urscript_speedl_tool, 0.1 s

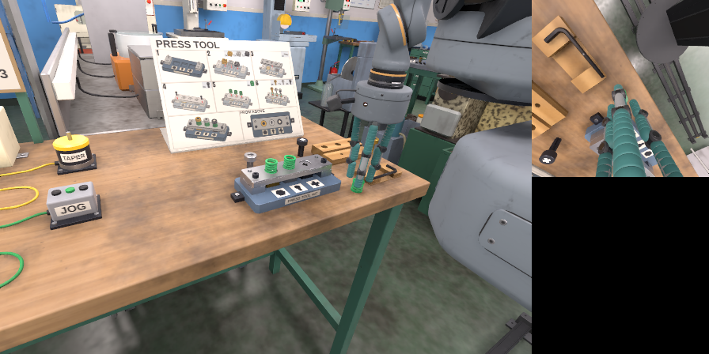R 231 297 543, 0 100 0, 62 0 -78, 34. Camera 335, 3 50 87, 100 -7 0

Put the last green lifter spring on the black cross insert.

speedl(in_tool([-0.001, -0.002, 0.020, 0.00, 0.00, 0.00]), a=5)
rq_move(188)
